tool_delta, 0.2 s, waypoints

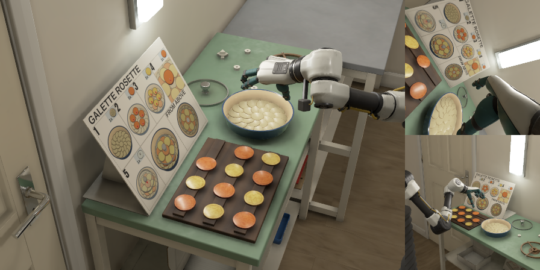R 166 825 1219, -7 84 54, -95 -22 22, 96, tips 15 -12 123, 23 106 124, 6 106 125, -10 40 66, -21 39 60. Base. Camera 1033, 0 63 78, 100 0 0

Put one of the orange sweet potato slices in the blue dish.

R517494500511518516500t500500500i499500500m499500500r500500500l500500500 B500500500
